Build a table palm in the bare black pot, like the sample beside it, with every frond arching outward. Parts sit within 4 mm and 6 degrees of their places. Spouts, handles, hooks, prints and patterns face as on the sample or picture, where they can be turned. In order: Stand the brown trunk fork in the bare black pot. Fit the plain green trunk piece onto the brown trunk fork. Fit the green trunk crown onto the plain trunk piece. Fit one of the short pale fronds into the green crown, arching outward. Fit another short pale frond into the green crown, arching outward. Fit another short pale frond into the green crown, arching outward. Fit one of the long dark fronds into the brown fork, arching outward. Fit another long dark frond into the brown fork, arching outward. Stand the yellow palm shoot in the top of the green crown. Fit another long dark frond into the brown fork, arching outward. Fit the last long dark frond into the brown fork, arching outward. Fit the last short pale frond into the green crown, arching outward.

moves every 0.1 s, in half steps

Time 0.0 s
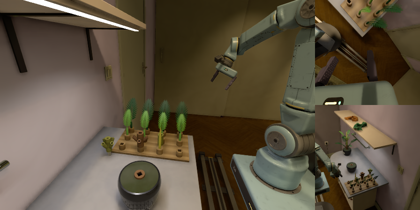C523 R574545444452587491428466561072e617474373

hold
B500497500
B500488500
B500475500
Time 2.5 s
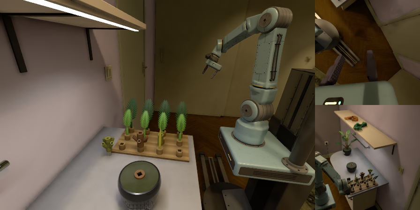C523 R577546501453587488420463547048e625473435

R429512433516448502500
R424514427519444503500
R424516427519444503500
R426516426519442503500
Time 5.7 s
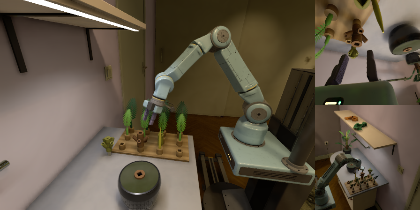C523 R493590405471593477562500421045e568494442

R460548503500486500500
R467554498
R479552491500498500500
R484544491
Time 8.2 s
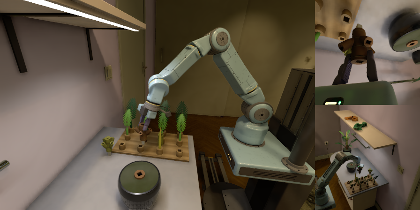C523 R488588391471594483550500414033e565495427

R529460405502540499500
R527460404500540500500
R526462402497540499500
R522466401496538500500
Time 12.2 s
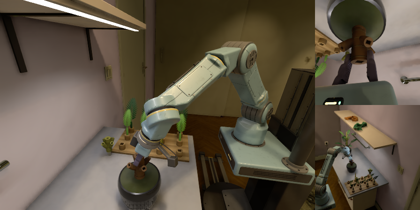C523 R485589343464593509476500403033e565509380

R500508500
R500502500
R500502500502500499500
hold
hold
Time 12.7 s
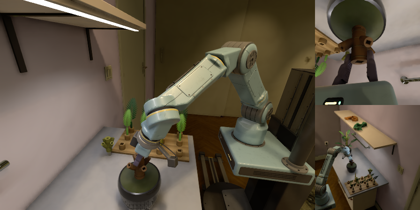C523 R485589343464593510475501403033e565509380

R498502501500500500510
R498502501500500500508
hold
hold
R502498499
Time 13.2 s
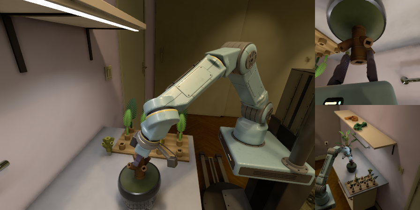C523 R485589343464593510475501403041e565509380

R503492497
R504486494
R510472492
R516458496499502498500
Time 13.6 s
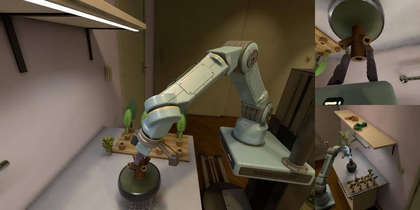C523 R486586342464593510475501403041e567508380

R521444515491510499500
R522440541481518497500
R521444571474526495500
R518456590472534494500
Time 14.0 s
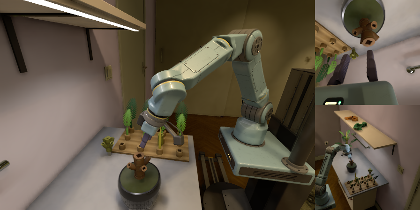C523 R491574350467594503464490407041e572498389

R515472599473538491500
R512486603476540488500
R507504607482542486500
R507518605486540486500
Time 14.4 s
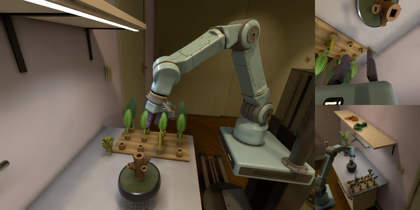C523 R493571372474596495437479426041e576490404

R505528606490540485500
R505532606492542484500
R506540603491540482500
R510548597490540480500
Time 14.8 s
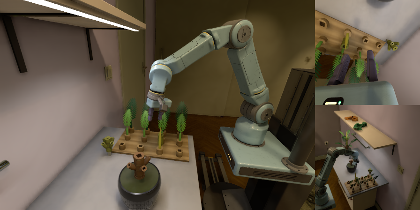C523 R495577394483598494415482450041e574490412

R515562587489538478500
R520572567488534479500
R524580551488528479500
R522576539488522481500
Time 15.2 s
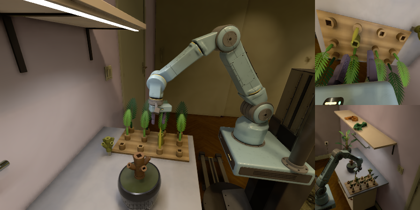C523 R499592410497599488403494475041e567494419

R518562525490516485500
R513542516494512490500e477518524
R507520508
hold
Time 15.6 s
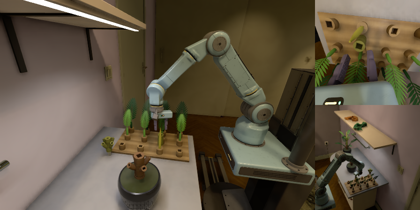C523 R502602414503598483401501484041e561498424

hold
hold
R499512498
R502528495
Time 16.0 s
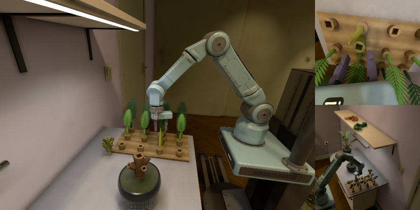C523 R502604414503598483401501484041e561499423

R503540492499500498500
R503542490
R503538492
R504528494
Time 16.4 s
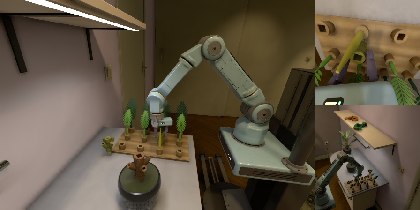C523 R503612412504598483401501484041e557502423

R505520496
R504514499
R504508499
hold
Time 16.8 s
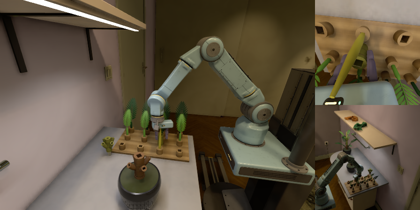C523 R503615412504598483401501484041e556504423

hold
hold
R500500500500500500460
hold
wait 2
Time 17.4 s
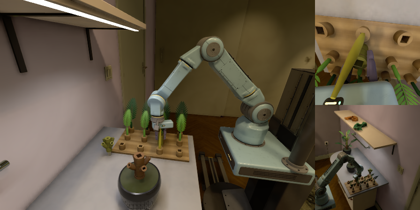C523 R503615412504598483401501484030e556504423

hold
hold
R500490500
R500474500
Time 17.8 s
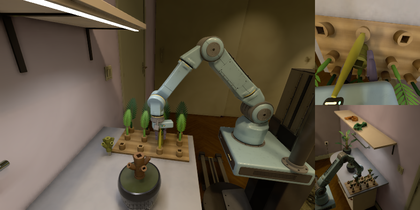C523 R503614412504598483401501484029e556503423

R495454504499500503500
R488438509498500507500
R479426512499502513500
R464412518498502522500
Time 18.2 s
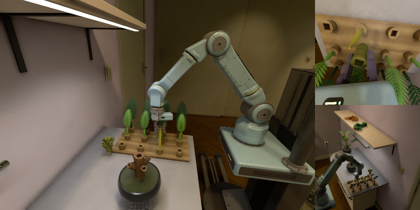C523 R501602413499598482401496484029e563497424

R457408506497508520500
R457410478494518513500
R463422444493528503500
R469436422491534493500
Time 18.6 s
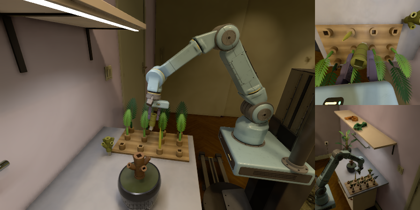C523 R492583409487597480401486497029e569492421

R473444410490538487500
R476452406490536485500
R479454403492534486500
R484460399495532487500
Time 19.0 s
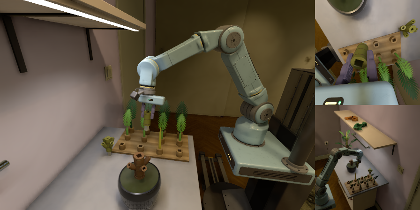C523 R487572389491597476403497525029e568494410

R490468397498528490500
R494474397502524493500
R497480400505520496500
R501488405507516497500
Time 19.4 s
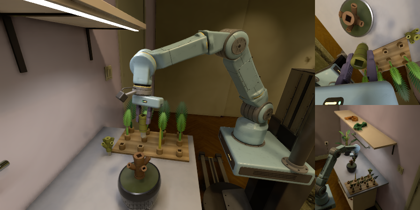C523 R485565367493598479410502543029e566499398

R502492422508512499500
R502494445506508500500
R503496469
R501498487
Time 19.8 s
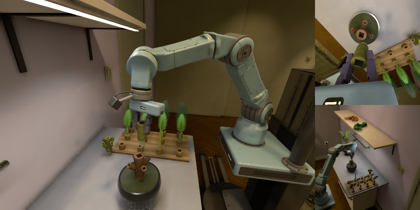C523 R486564354492598484413501549029e566503389

R501500497500500500500
hold
hold
R493504488
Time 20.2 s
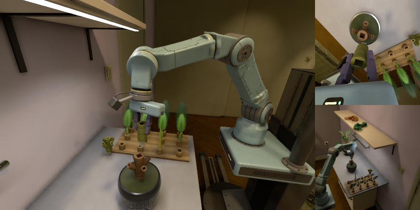C523 R486564353492598484413501549029e566503389

R488510475
R487518473
R493520483
R497518493
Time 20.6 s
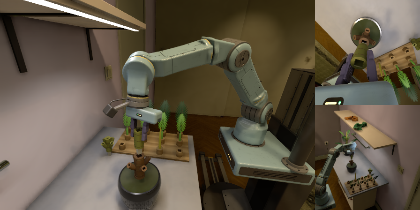C523 R484568349492598484413501549029e563507386

R499516496
R500512500
R500512500
R500514500501500502500
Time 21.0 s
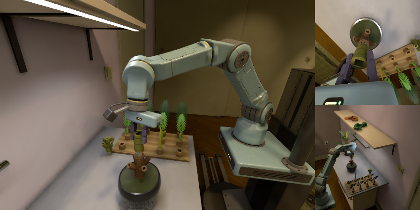C523 R484570348492598484413501549029e563508386

R500516500
R500516500
R498518501
R498516501503500501500
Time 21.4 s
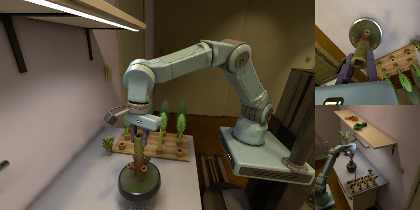C523 R484573348491598484413500549029e563508385

hold
hold
hold
R498514501
R498524501
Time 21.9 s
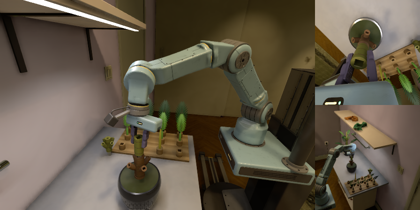C523 R484574348491598485413500549029e563508385

R498528501
R500526500500500500500
R500520500
R498516501502500499500
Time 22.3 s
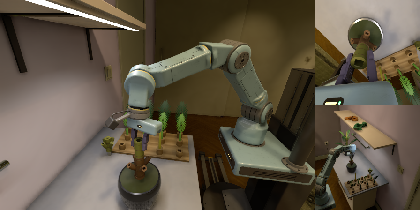C523 R484576348491598484413500549029e562508385

hold
hold
R500508500500500500500
R500504500499500498500
R500502500
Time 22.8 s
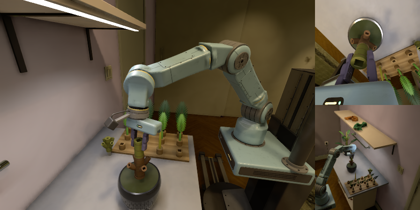C523 R484576348492598484413501549029e562509385

hold
hold
R500502500499502498510
hold
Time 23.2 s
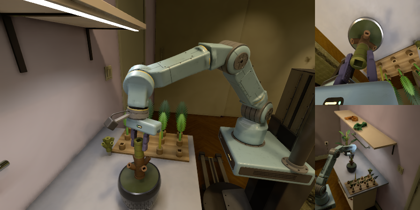C523 R484577348493598484413501549037e562509385

hold
hold
R499496503
R497490503
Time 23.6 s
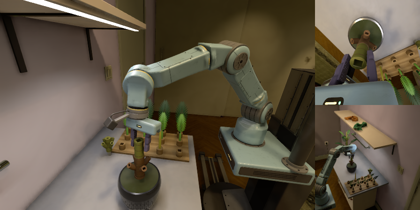C523 R484576349493598484413502549039e562509385

R496478506
R499462509
R500446522498504505500
R494436541492516514500
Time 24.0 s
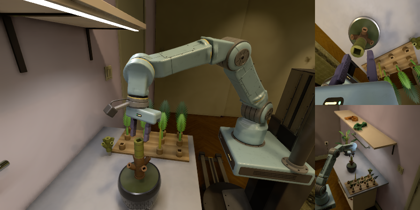C523 R483567352490598483414500551039e564506387

R484456562487526522500
R470496578488534529500
R462538584491534527500
R460562578494530524500e494494524
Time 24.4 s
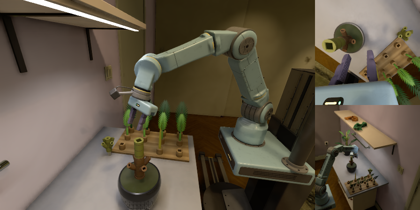C523 R477568368467592481430490571039e570497394

R457574572497528520500e481508518
R457578571498528518500
R457576572497528519500
R458576574495528519500
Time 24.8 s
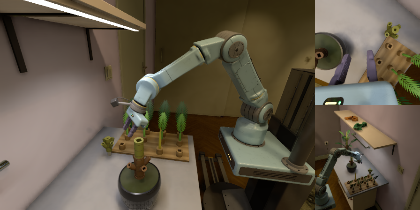C523 R467585384451586487448483584039e565500398

R456572573491528521500
R449566574485528523500
R448556570479526523500
R454538557476522520500
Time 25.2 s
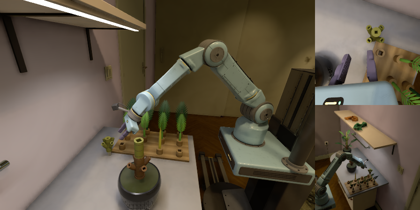C523 R457598399435575489469487594039e554507410

R461528548475520518500
R464520540479516517500
R469516536480512514500
R480510521487508510500
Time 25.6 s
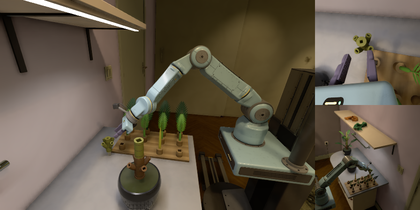C523 R450602407426566486481499598039e547514431

R491504510
R499500498499500503500
hold
hold
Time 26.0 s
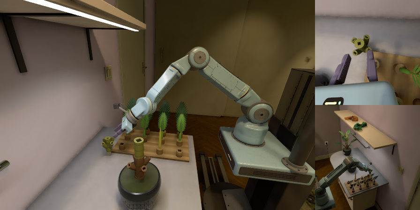C523 R450602408425564486482500598039e546516435

hold
R500500500
R497502499
R488508496
R478518494
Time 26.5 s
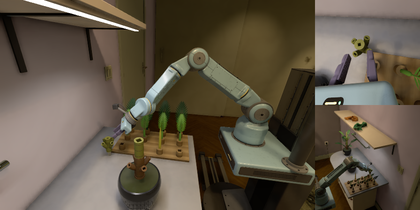C523 R448603407425564486482500598039e545517435

R470526490
R468528489500498500500
R473524491
R480518493
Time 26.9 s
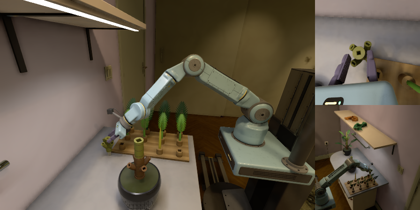C523 R442609405425565485481500598039e541524432

R486512492
R490510495
R495504498
hold
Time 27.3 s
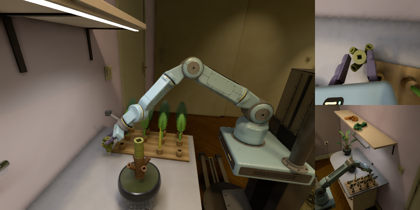C523 R440610404425565485481500598039e539526430

hold
R500500500500500500461
hold
hold
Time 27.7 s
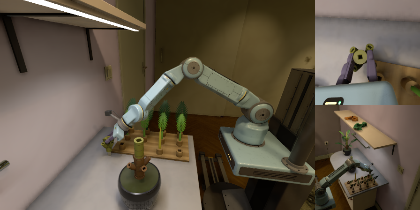C523 R440610404425564485481500598028e539526430

hold
hold
hold
R500496500
R500478500
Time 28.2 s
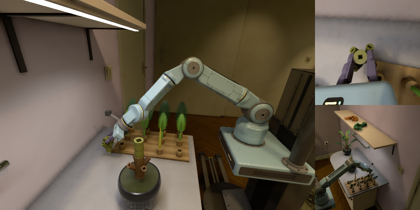C523 R440610404425565485481500598027e539526430

R503458497
R511442489501498497500
R522434479501496497500
R535424463501494497500
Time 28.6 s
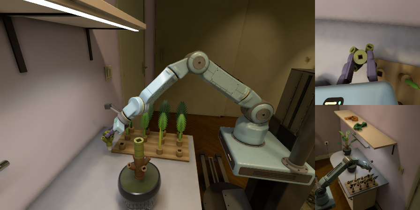C523 R442599402426565484479500598027e544518425

R548422451502492495500
R554420445504492494500
R555420442502490495500
R555420442501490497500
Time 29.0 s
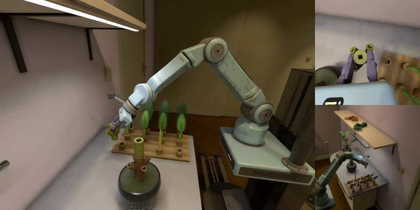C523 R453582391429568481473499596027e557503413

R555420444501490497500
R557422441501490497500
R558422441500490500500
R558424439498490501500
